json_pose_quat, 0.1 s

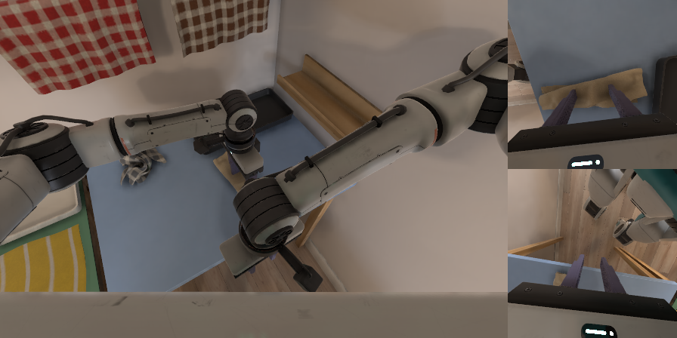R 248 -14 72, 0 0 -100, -53 85 0, 40. L 468 32 27, 0 1 -100, 86 51 0, 78. Base. Head 0 56. Camera 141 0 573, 56 0 -83, 0 -100 0
{"right": {"position": [0.248, -0.014, 0.072], "rotation": [0.000, 0.274, -0.962, 0.002], "gripper": 0.040}, "left": {"position": [0.468, 0.032, 0.027], "rotation": [0.001, -0.494, -0.870, -0.003], "gripper": 0.078}, "base": [0.000, 0.000, 0.000], "head": [0.000, 0.976]}

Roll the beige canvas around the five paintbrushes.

{"left": {"position": [0.470, 0.029, 0.025]}}
